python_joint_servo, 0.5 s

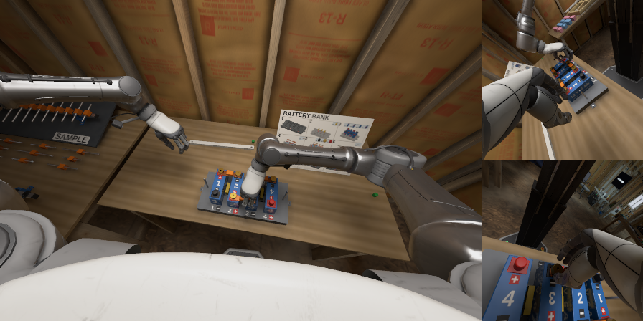R joints 54 35 -73 118 93 -76 -68, 379 -16 140, 1 1 -100, -90 43 -1, 28, tips 15 28 134, 25 72 135, 7 73 135, -11 44 71. L joints 73 81 -86 114 128 -52 -73, 506 300 262, 0 -1 -100, 20 98 0, 28, tips 15 -28 134, 26 -72 135, 7 -73 135, -11 -44 71. Torso joints 922. Base. Head 5 55. Camera 128 8 760, 57 5 -82, 9 -100 0
right.servo_j([0.937, 0.605, -1.276, 2.058, 1.627, -1.323, -1.195])
right.gripper.move(0.028)
right.move_thumb(0.015, 0.028, 0.134)
right.move_index(0.025, 0.072, 0.135)
right.move_middle(0.007, 0.073, 0.135)
right.move_ring(-0.011, 0.044, 0.071)
left.servo_j([1.271, 1.419, -1.496, 1.998, 2.230, -0.906, -1.267])
left.gripper.move(0.028)
left.move_thumb(0.015, -0.028, 0.134)
left.move_index(0.026, -0.072, 0.135)
left.move_middle(0.007, -0.073, 0.135)
left.move_ring(-0.011, -0.044, 0.071)
torso.move(0.922)
base.move(0.000, 0.000, 0.000)
head.move(0.093, 0.961)

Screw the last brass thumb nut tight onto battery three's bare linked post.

right.servo_j([1.116, 0.384, -1.440, 1.913, 1.716, -1.714, -1.894])
left.servo_j([1.272, 1.419, -1.497, 2.001, 2.228, -0.904, -1.264])
left.move_middle(0.006, -0.073, 0.135)
left.move_ring(-0.011, -0.044, 0.070)
head.move(0.095, 0.961)
